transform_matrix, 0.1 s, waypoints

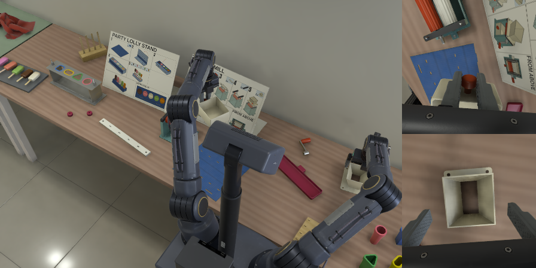R 656 -265 112, 25 4 -97, 17 -98 1, 109. L 522 421 269, 0 0 -100, 89 -45 0, 20. Base. Camera -538 -242 1468, 56 36 -75, 53 -85 -1
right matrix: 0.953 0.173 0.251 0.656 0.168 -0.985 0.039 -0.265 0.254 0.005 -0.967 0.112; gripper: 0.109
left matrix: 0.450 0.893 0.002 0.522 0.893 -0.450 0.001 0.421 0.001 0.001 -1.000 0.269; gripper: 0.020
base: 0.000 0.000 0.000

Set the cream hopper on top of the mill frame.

right matrix: 0.951 0.171 0.256 0.657 0.168 -0.985 0.037 -0.265 0.259 0.008 -0.966 0.105
left matrix: 0.454 0.891 0.000 0.521 0.891 -0.454 -0.002 0.421 -0.002 0.001 -1.000 0.270; gripper: 0.000
base: 0.000 -0.001 0.000
